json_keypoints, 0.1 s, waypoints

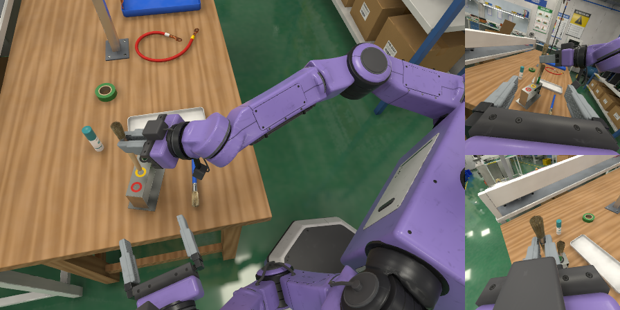R 605 285 229, 82 38 -42, 41 -91 0, 14. L 429 384 224, 87 -48 -7, -47 -87 12, 94. Camera 255 409 750, 28 -40 -87, -78 -63 3
{"right": {"points": [505.9, 239.9, 279.4, 597.8, 300.4, 228.6, 612.0, 269.4, 228.7]}, "left": {"points": [324.3, 442.0, 232.1, 401.9, 334.2, 230.3, 456.1, 433.7, 217.1]}}

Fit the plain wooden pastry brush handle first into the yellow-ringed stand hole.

{"right": {"points": [506.3, 239.9, 277.1, 601.1, 294.1, 226.3, 609.5, 275.6, 226.4]}, "left": {"points": [324.5, 441.6, 232.0, 402.1, 333.8, 230.3, 456.2, 433.2, 217.0]}}
